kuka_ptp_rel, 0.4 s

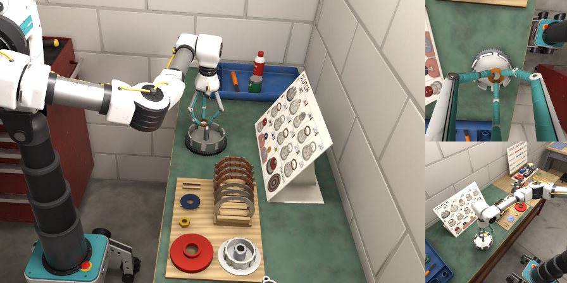R joints 72 -5 -85 78 71 -91 -72, 529 209 119, -1 2 -100, -90 44 2, 28, tips 0 -21 198, 19 9 199, -17 10 199. Torso joints 500. Base. Camera 531 -932 977, 2 77 -64, 100 2 7

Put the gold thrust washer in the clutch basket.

PTP_REL {A1 0.32, A2 -3.06, A3 -0.70, A4 -5.16, A5 -0.13, A6 0.58, A7 -3.08}
GRIP(13.5)
